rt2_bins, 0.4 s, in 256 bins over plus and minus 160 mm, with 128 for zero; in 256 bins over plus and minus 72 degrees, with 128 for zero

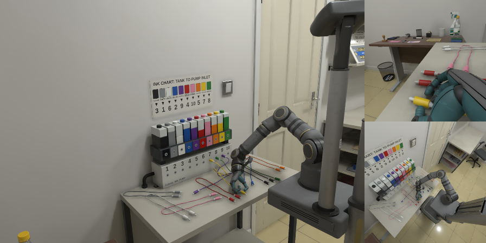R 315 180 6, -74 5 -67, 7 100 0, 13, tips 14 21 90, 15 57 91, 5 36 62. Base. Camera -468 1073 696, 79 -56 -26, -59 -81 -5

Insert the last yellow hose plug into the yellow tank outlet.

0 128 128 125 128 128 128 213 128 128 128 128 128 128 128 128 128 128 128 128
